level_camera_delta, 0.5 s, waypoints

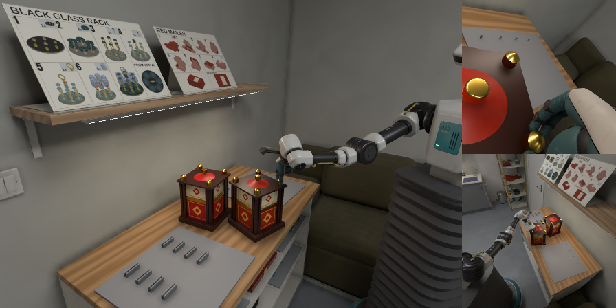R 219 485 1036, 1 100 0, 7 0 100, 23, tips 16 28 125, 24 65 125, 6 66 125, -10 41 57, -22 42 51. Base. Camera 724, 0 33 94, 100 0 0

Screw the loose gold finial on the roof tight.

R500500501499497500504t499498499i500502500m500502500r500501500l501499501 B500500500
